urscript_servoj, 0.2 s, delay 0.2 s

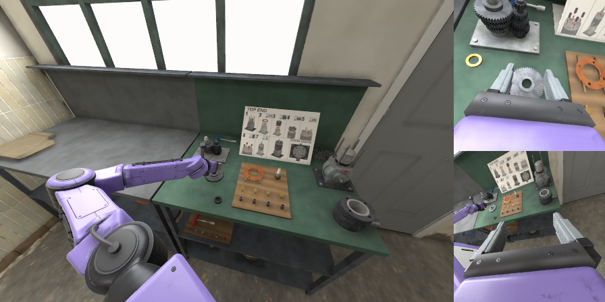R joints 145 111 96 139 97 95 -10, 314 -278 397, 66 56 -50, 53 -82 -21, 94. L joints 94 104 71 126 15 59 56, 488 503 80, 71 34 -62, 43 -90 0, 61. Torso joints 679. Head 43 38. Camera 113 59 609, 58 54 -61, 68 -73 0
servoj([2.5369, 1.9365, 1.6832, 2.4334, 1.6919, 1.6660, -0.1771]) # right
rq_move(0) # right
servoj([1.6469, 1.8143, 1.2306, 2.1948, 0.2544, 1.0308, 0.9757]) # left
rq_move(89) # left
set_torso([0.679])
set_head([0.7491, 0.6545])

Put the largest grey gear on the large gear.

servoj([1.6280, 1.7972, 1.1986, 2.1954, 0.2019, 1.0202, 1.0391]) # left
set_head([0.7467, 0.6545])
